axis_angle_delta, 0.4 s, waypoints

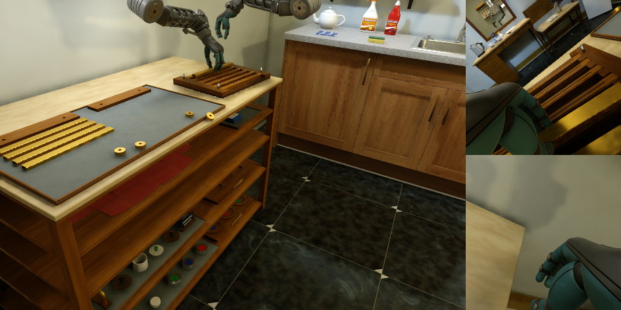R 364 -292 974, 0 0 -100, 100 0 0, 26, tips 15 27 124, 24 67 125, 6 67 125, -10 40 66. L 192 -91 879, -2 -2 -100, 97 23 -2, 17, tips 14 -31 124, 24 -63 125, 6 -63 125, -10 -43 56. Base. Camera -983 887 1295, 62 -60 -50, -67 -74 5

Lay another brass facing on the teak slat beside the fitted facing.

right position: -0.1 0.0 0.1; rotation: -0.53 0.83 -0.16 0.2; gripper: 2.6; index: 0.0 0.1 0.0; middle: 0.0 -0.1 0.0; ring: 0.0 0.0 0.0
left position: 0.1 0.0 -1.6; rotation: 0.32 -0.89 -0.32 1.6; gripper: 0.3; thumb: 0.1 -1.4 -0.4; index: -0.1 0.6 -0.2; middle: -0.1 0.6 -0.3; ring: 0.0 0.0 0.0
base: 0.0 0.0 0.0
